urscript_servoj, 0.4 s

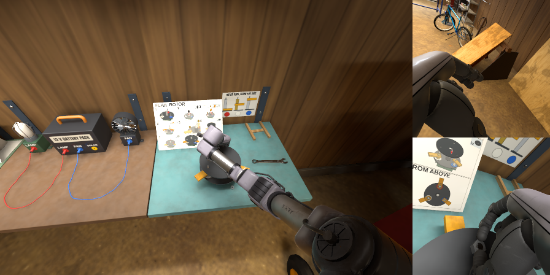R joints 23 33 64 -5 -81 77, 484 -653 127, 1 1 -100, 2 -100 -1, 5, tips 15 31 108, 22 58 109, 5 44 63, -12 43 56, -28 39 51. L joints 46 6 103 -55 -106 99, 538 460 522, 71 41 -57, 50 -87 0, 96, tips 15 12 123, 26 -105 124, 5 -106 125, -16 -106 122, -40 -102 103. Torso joints 578. Base. Head -58 45. Camera 203 -69 854, 37 -60 -71, -85 -53 0
servoj([0.4073, 0.5810, 1.1099, -0.0884, -1.4171, 1.3500]) # right
rq_move(242) # right
set_thumb([0.015, 0.031, 0.108]) # right
set_index([0.022, 0.058, 0.109]) # right
set_middle([0.005, 0.044, 0.063]) # right
set_ring([-0.012, 0.043, 0.056]) # right
set_little([-0.028, 0.039, 0.051]) # right
servoj([0.7969, 0.1048, 1.8034, -0.9665, -1.8481, 1.7197]) # left
rq_move(0) # left
set_thumb([0.015, 0.012, 0.123]) # left
set_index([0.026, -0.105, 0.124]) # left
set_middle([0.005, -0.106, 0.125]) # left
set_ring([-0.016, -0.106, 0.122]) # left
set_little([-0.040, -0.102, 0.103]) # left
set_torso([0.578])
set_base([0.000, 0.000, 0.0000])
set_head([-1.0157, 0.7842])

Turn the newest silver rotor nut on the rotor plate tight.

servoj([0.6478, 0.4963, 0.7672, -0.2523, -1.5697, 1.7108]) # right
set_thumb([0.016, 0.031, 0.108]) # right
set_index([0.022, 0.059, 0.109]) # right
set_little([-0.028, 0.039, 0.052]) # right
servoj([0.7969, 0.1059, 1.8053, -0.9645, -1.8498, 1.7178]) # left
set_base([0.000, 0.000, 0.0002])
